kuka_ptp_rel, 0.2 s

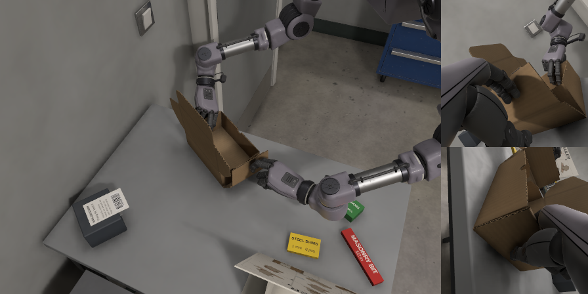R joints 13 -1 70 54 -71 -121, 496 -108 26, 43 24 -87, -18 97 18, 4, tips 14 57 121, 23 73 126, 5 78 124, -12 42 54, -28 40 51. L joints -20 23 96 113 -45 -101, 371 189 93, 46 -52 -72, -48 54 -69, 50, tips 15 -14 124, 23 -79 125, 5 -80 125, -11 -40 66, -27 -38 59. Torso joints 691. Base. Camera 582 775 1012, -10 -62 -78, -97 22 -5

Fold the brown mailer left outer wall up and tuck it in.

R: PTP_REL {A1 -0.03, A2 -0.01, A3 0.05, A4 -0.01, A5 -0.01, A6 0.02}
R: GRIP(0.5)
L: PTP_REL {A1 2.20, A2 -5.26, A3 3.50, A4 -13.81, A5 -3.08, A6 9.42}
